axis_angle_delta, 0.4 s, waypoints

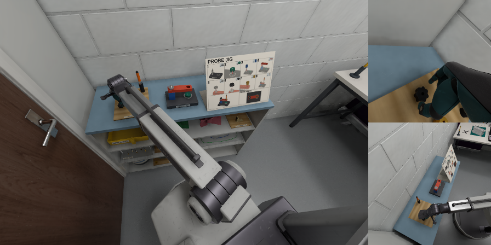R 760 171 51, 0 0 -100, 98 18 0, 28, tips 15 15 122, 15 81 123, 6 36 87, -9 32 78, -18 32 70. Camera 18 135 690, 51 -29 -81, -49 -87 0

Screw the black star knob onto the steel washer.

position: 0.0 0.0 -2.0; rotation: 0.10 0.98 0.17 0.6; gripper: 2.4; thumb: 0.0 0.5 0.0; index: 0.0 -0.4 0.0; middle: -0.1 0.0 0.0; ring: 0.0 0.0 0.0; little: 0.0 0.0 0.1
